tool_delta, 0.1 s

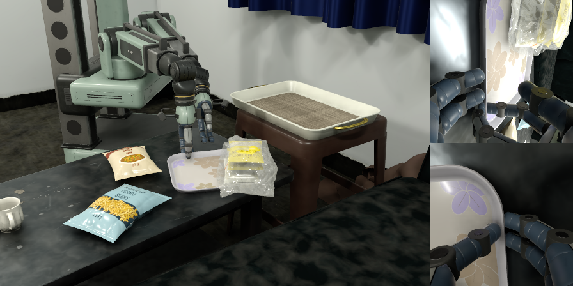R -90 581 1257, 2 99 -15, -17 16 97, 0, tips 0 -8 145, 12 9 147, -12 9 147. L -28 540 1304, 15 51 -85, 9 -86 -50, 34, tips 0 26 145, 12 -25 147, -12 -25 147. Camera 1020, -1 40 92, 100 2 0

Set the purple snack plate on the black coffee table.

R500500500500500500509t500493499i500507499m500507499 L511536471515500499501t500499500i500500500m500499500
